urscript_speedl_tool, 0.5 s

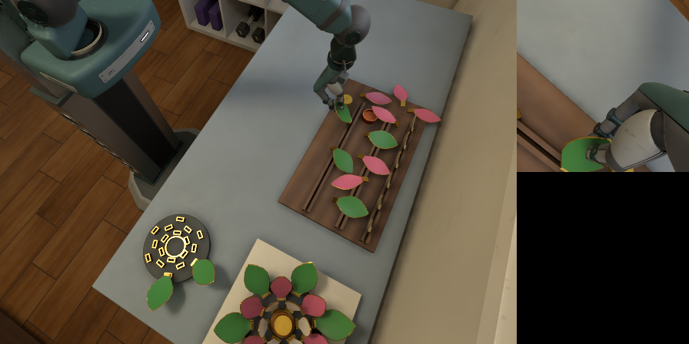R 201 626 465, 52 80 -31, -69 60 41, 0, tips 15 38 125, 22 52 126, 4 54 125. Base. Camera 710, -4 92 39, 100 4 0

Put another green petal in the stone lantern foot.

speedl(in_tool([0.008, -0.018, -0.029, 0.00, 0.02, 0.03]), a=5)
rq_move(255)
set_thumb([0.000, 0.000, 0.000])
set_index([0.000, 0.000, 0.000])
set_middle([0.000, 0.000, 0.000])
set_base([0.000, 0.000, 0.000])
